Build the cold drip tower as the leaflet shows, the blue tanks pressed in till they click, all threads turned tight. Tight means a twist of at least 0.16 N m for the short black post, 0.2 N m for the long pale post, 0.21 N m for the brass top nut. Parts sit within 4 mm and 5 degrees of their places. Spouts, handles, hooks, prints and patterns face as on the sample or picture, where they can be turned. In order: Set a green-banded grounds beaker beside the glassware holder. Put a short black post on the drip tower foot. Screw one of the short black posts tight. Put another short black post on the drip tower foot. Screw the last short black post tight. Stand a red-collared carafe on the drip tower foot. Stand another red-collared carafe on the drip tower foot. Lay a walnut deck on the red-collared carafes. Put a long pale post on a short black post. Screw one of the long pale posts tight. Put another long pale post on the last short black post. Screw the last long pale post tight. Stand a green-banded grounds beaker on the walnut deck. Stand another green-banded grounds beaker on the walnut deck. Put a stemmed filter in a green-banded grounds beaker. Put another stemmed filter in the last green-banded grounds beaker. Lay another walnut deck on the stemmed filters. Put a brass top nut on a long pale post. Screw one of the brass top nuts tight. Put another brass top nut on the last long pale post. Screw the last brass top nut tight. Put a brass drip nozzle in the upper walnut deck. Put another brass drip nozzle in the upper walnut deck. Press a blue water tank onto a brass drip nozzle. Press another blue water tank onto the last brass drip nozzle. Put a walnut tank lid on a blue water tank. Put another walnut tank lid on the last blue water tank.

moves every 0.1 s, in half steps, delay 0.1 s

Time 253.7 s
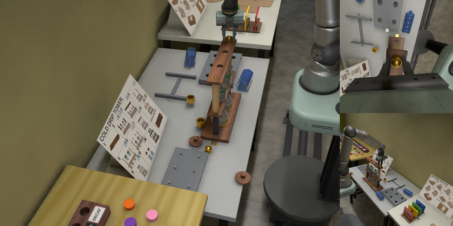C542 R549719603500600500595500469031e623618573

R499500498500604500500
R499500498500606500500
R499500498500606500500
R499500498500606500500
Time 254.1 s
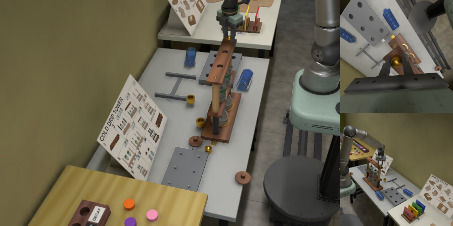C542 R549719603500600500544500410031e622618572

R499500498500606500500
R499500498500598500500
R499500498500560500500
R499500498500520500500
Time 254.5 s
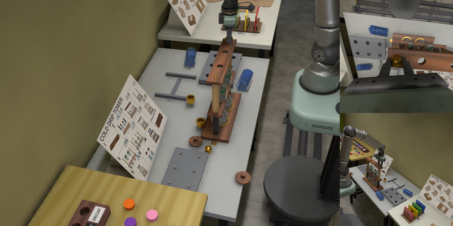C542 R549719603500600500479500402031e622618571

hold
R499500498500500500500
hold
R499500498500498500511
hold
